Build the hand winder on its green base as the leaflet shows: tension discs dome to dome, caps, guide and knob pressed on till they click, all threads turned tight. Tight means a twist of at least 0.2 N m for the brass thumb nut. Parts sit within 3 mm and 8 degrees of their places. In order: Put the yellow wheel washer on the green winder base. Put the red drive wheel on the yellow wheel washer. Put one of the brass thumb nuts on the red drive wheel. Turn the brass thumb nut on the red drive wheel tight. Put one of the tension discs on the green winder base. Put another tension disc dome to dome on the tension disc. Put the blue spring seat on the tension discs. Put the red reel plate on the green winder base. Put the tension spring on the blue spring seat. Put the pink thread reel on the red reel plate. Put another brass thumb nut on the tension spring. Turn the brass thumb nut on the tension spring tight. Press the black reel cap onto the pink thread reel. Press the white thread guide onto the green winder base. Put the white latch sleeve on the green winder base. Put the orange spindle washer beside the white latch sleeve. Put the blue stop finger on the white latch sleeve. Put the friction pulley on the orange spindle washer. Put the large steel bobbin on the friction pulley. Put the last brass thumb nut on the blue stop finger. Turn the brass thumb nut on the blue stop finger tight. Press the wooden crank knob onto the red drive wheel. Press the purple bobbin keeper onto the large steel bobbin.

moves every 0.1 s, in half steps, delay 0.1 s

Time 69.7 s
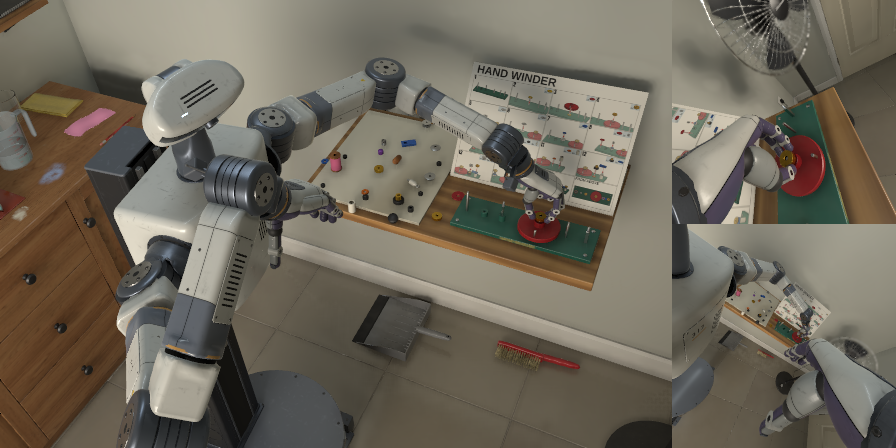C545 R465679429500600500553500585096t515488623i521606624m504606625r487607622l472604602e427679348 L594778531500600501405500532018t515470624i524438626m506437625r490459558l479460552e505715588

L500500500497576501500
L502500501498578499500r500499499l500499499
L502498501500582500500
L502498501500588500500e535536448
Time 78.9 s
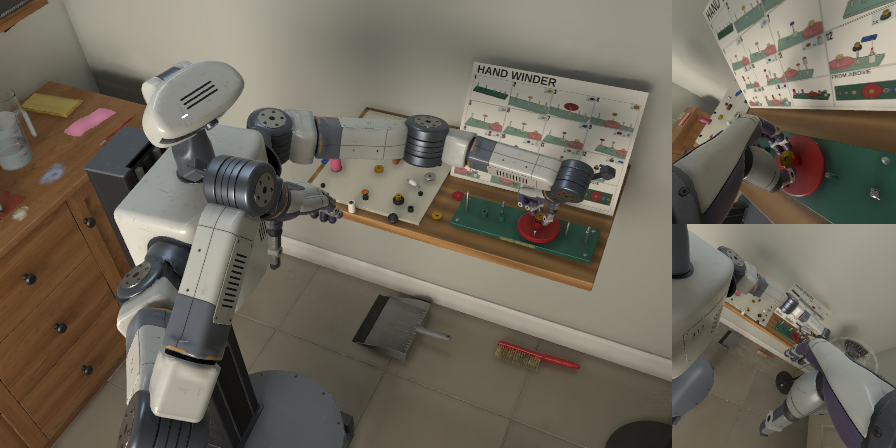C545 R465679429500600500553500585096t515488623i521606624m504606625r487607622l472604602e427679348 L594778531500600500532500405022t515473624i524436626m506435625r490460566l479461559e526724540

L500502500500576500500t500498500i500503499m501500500
L499502502499600502500t501492498i499506498m500502499r500500499
L498500499499610502500t501487497i499508498m500504498r500500497l500500497
L498500499500612500500t501485496i498509497m499506497e460486610
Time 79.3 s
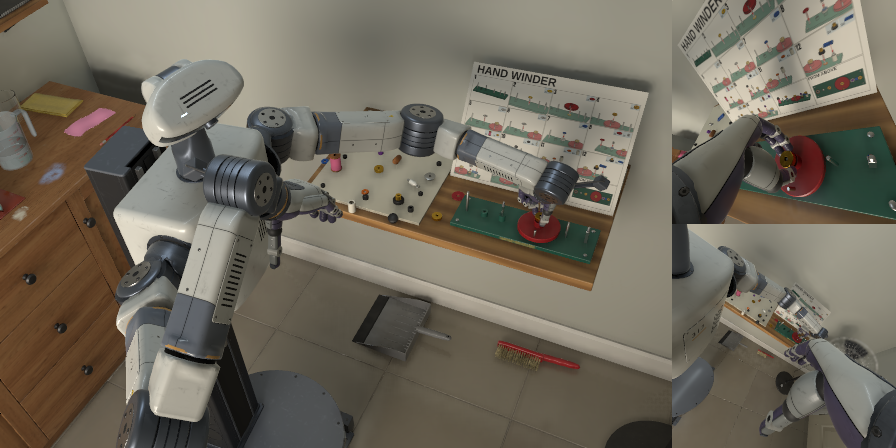C545 R465679429500600500553500585096t515488623i521606624m504606625r487607622l472604602e427679348 L594778531500600500490500401020t515472624i524438626m507436625r490460566l479461559e523723553

L498500499498614499500r500500497l501500497
L499500502498614499500m500506498r500500497l501499498
L499500502499614502500i499509497l501499498
L499498502500614500500t500487496r500500497l500500498e450480576
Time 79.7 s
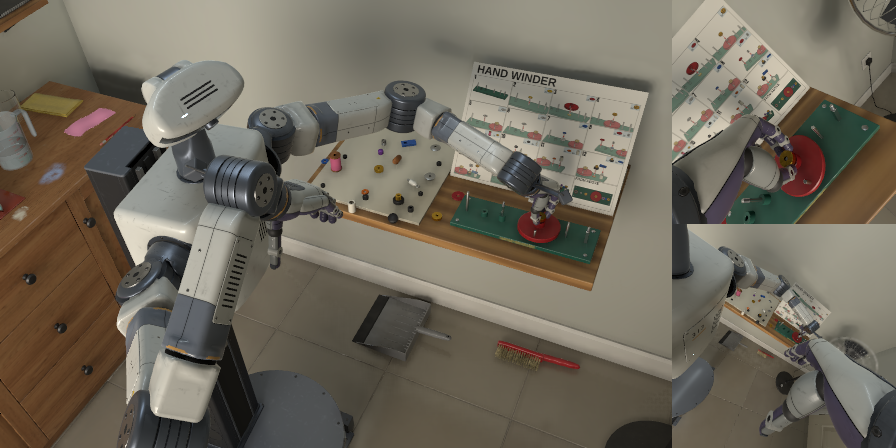C545 R465679429500600500553500585096t515488623i521606624m504606625r487607622l472604602e427679348 L594779531500600500424500435018t516471624i524438625m506437624r490460562l479461556e515721573

L498500499498614499500l500500498
L499498502498608499500r500499497l500500498e465478547
L499500502497596501500
L499498502497586501500r500499498l500499498
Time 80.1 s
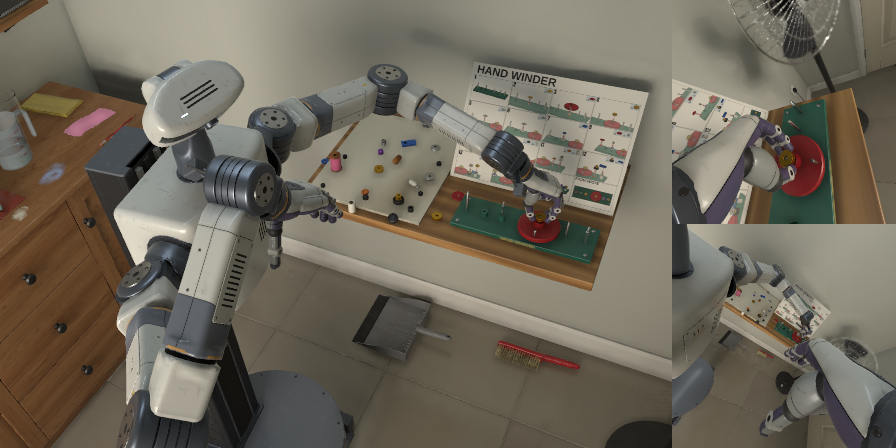C545 R465679429500600500553500585096t515488623i521606624m504606625r487607622l472604602e427679348 L594779531500600501400500506018t515470624i525438625m506437625r490460559l479460553e506717586

L500498500498578499500
L502498501498576499500
L502498501498576499500t501488497i498510497r500499499l500499499
L502498501497580501500
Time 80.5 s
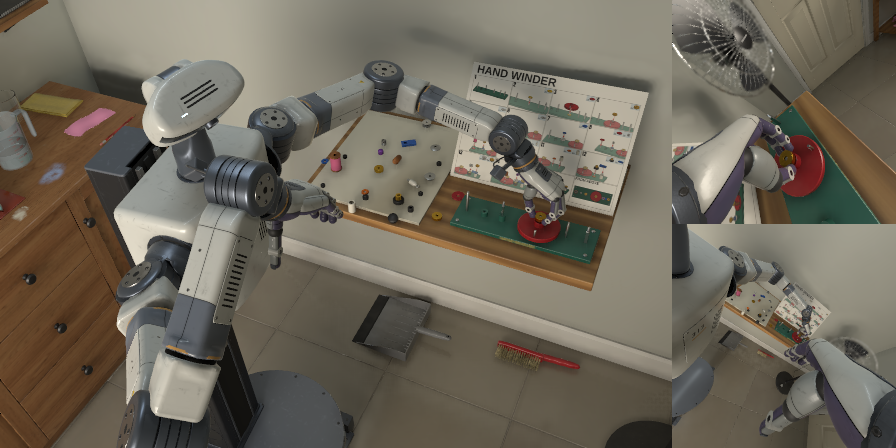C545 R465679429500600500553500585096t515488623i521606624m504606625r487607622l472604602e427679348 L594778531500600501419499558018t515470624i525438625m506437625r490459557l478459551e505717587

L502498501500586500500
L502498501500592500500r499499499e542530434
L501500503500594500500
L501500503499592502500t500489497i498507498m500504498
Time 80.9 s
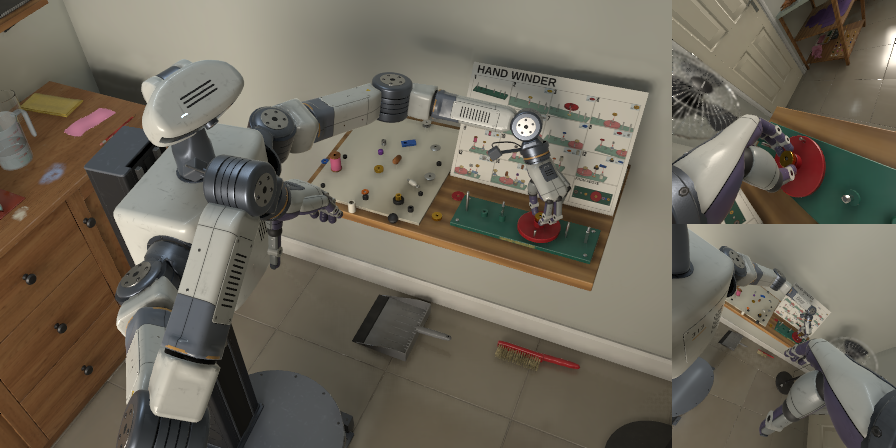C545 R465679429500600500553500585096t515488623i521606624m504606625r487607622l472604602e427679348 L594778531500600501463499593018t515471624i525439625m506437625r490458556l478458551e511722579

L500500500500570500500t500496499i499503499m500502499r501500500
L500500500500544500500t500501500i500499500m500499500
Lt500503500i500497500m500497500
L499498502502506501500t499504500i500495500m500495500
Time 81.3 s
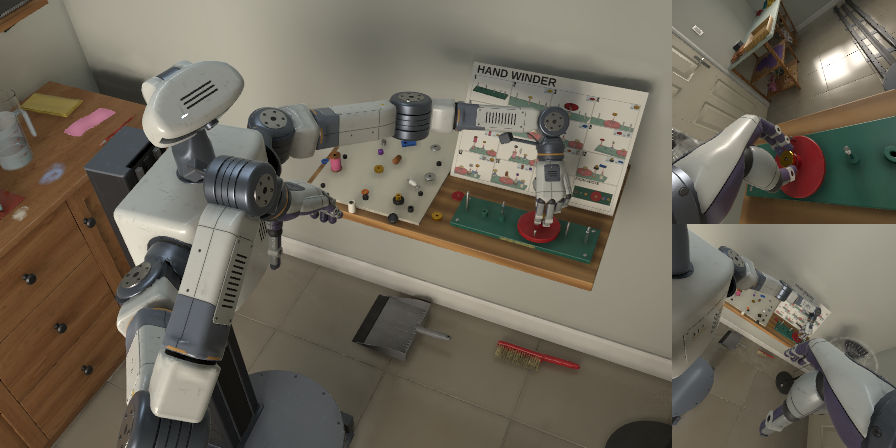C545 R465679429500600500553500585096t515488623i521606624m504606625r487607622l472604602e427679348 L594779531500600499510501599020t516472624i524438626m506437625r490458556l478458551e520722562

Lt499505500i500492500m500494500r499501502l500501501
L500500500t500502500i500495500r499502506l500502505
Lr500501505l500502504
Ll501501506
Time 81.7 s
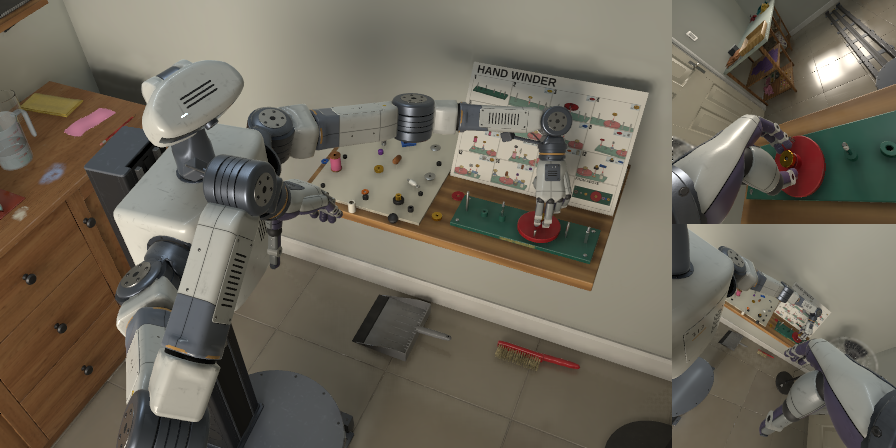C545 R465679429500600500553500585096t515488623i521606624m504606625r487607622l472604602e427679348 L594778531500600500513500599031t515477624i524430626m506431625r490459558l478459552e521722560

L500500500500488500500r500500502
L500500500500458500500l501500504
L501500503500430500500r500500502l500500502
L498500504500412500500r500500502e438496605
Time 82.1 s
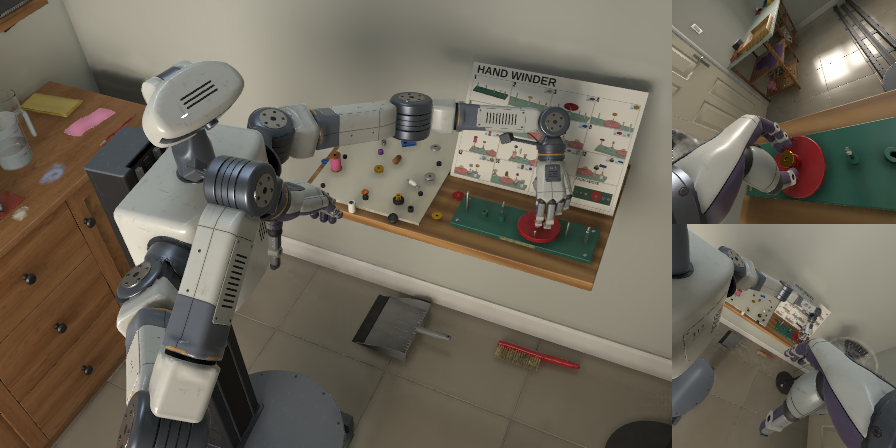C545 R465679428500600500553500585096t515488623i521606624m504606625r487607622l472604602e427679348 L594778531500600500502500600031t515476624i524430626m506430625r490459562l479460558e519723565

L499498502500404500500r500500502
L498500499498406499500r500500502
L500498496499412497500
L499500497499418497500
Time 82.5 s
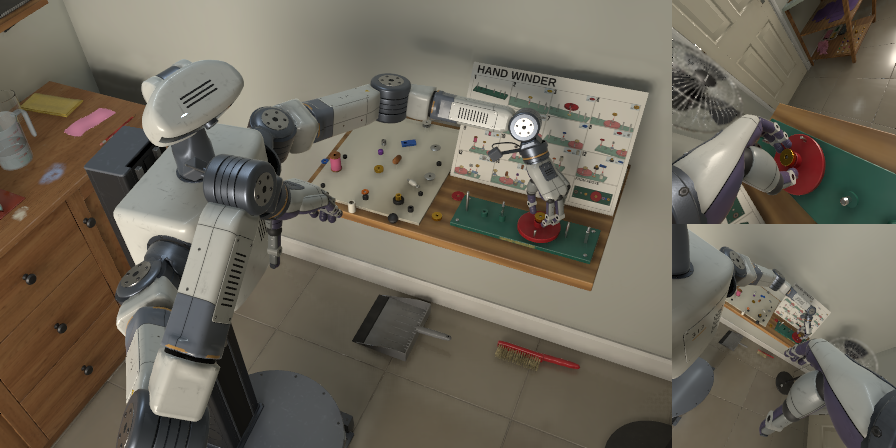C545 R465679429500600500553500585096t515488623i521606624m504606625r487607622l472604602e427679348 L594778532499600501444499583031t515476624i524430626m506430625r490459565l478461559e508721583

L499500497498420499500
L498500499498420499500e490498511
L500500500500418500500e497522496
L500500500500404500500e508542479
